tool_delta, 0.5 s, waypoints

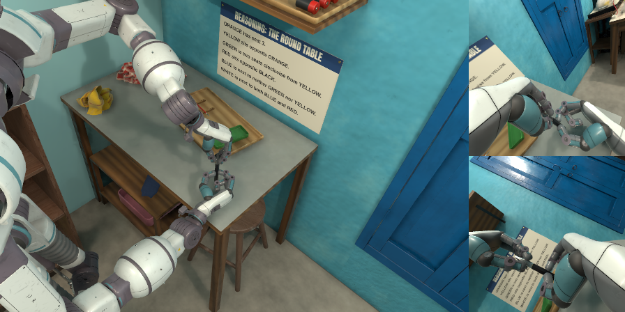R 22 1012 893, -7 -18 98, 100 -7 6, 0, tips 24 42 134, 27 68 136, 8 56 79. L 14 941 891, 0 100 -2, -95 0 -32, 0, tips 21 -49 152, 34 -70 154, 9 -65 153. Base. Camera 1110, 6 72 69, 100 -8 0

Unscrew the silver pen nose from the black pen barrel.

R499500499t501511495i502489493m500500500 L502501501501498433501t503493498i499505498m499500499 B500500500
